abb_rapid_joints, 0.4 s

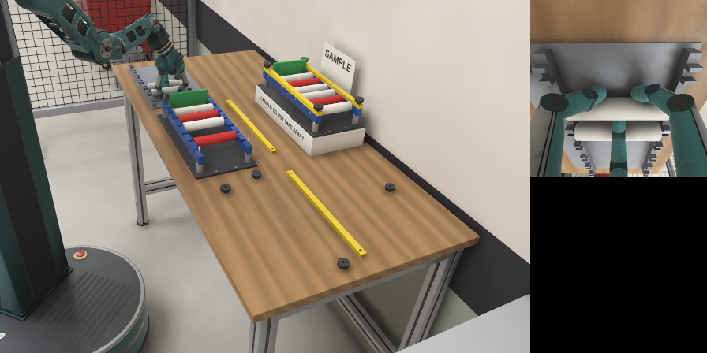R joints -88 33 60 -32 -76 -101, 139 527 20, -12 13 -98, -96 -27 8, 36, tips 0 -26 153, 23 13 153, -22 13 154. Torso joints 710. Base. Camera 917 -830 756, -23 79 -57, 94 33 7
MoveAbsJ [-87.7,33.1,60.1,-32.0,-75.8,-101.2], vmax, fine, tool0;
g_MoveTo 36.1;
Set_thumb [0.0,-26.2,153.0];
Set_index [23.3,13.4,153.1];
Set_middle [-22.5,13.0,154.0];
Set_torso [710.1];
Set_base [0.0,0.0,0.0];

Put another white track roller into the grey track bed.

g_MoveTo 18.6;
Set_thumb [0.0,-18.2,150.0];
Set_index [12.6,7.1,149.1];
Set_middle [-8.7,5.1,148.1];
